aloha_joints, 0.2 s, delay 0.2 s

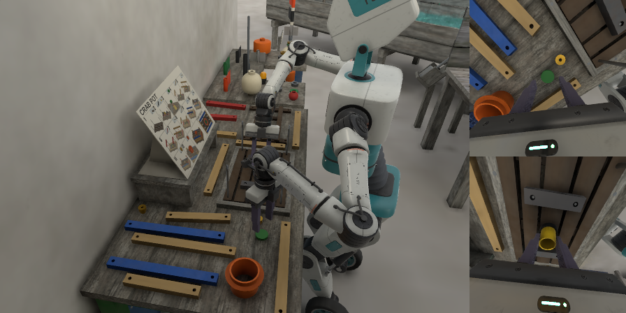R joints 103 -1 -112 91 -68 49 158, 365 150 71, -9 33 -94, -97 -25 0, 41. L joints -47 62 54 134 78 -105 5, 240 439 75, 0 0 -100, -27 -96 0, 60. Torso joints 313. Base. Camera -17 1189 900, 35 -74 -58, -91 -43 -1
[-0.820, 1.078, 0.940, 2.336, 1.369, -1.837, 0.086, 0.47, 1.799, -0.024, -1.952, 1.583, -1.188, 0.861, 2.762, 0.32, 0.313, 0.000, 0.000, 0.000]

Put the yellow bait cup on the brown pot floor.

[-0.820, 1.078, 0.940, 2.337, 1.369, -1.837, 0.086, 0.47, 1.787, -0.031, -1.967, 1.578, -1.202, 0.846, 2.767, 0.27, 0.313, 0.000, 0.000, 0.000]
